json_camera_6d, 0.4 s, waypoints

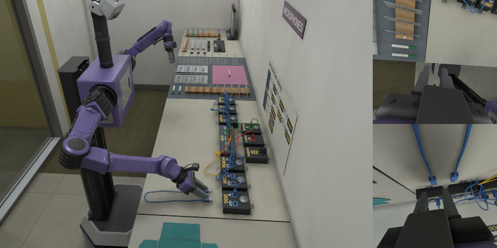R 73 281 1224, 73 57 38, -2 -54 84, 34. L -89 -403 1895, 19 93 32, -12 35 -93, 28. Base. Camera 951, 0 -84 -54
{"right": {"position": [0.073, 0.281, 1.224], "rotation": [-0.680, 0.624, 0.386, -0.017, -0.539, 0.842], "gripper": 0.034}, "left": {"position": [-0.089, -0.403, 1.895], "rotation": [0.975, -0.137, -0.177, -0.120, 0.350, -0.929], "gripper": 0.028}, "base": [0.000, 0.000, 0.000]}

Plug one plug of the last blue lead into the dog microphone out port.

{"right": {"position": [0.073, 0.309, 1.241], "rotation": [-0.701, 0.603, 0.381, -0.010, -0.543, 0.840], "gripper": 0.034}, "left": {"position": [-0.088, -0.402, 1.895], "rotation": [0.975, -0.136, -0.177, -0.120, 0.350, -0.929], "gripper": 0.028}, "base": [0.000, 0.000, 0.000]}
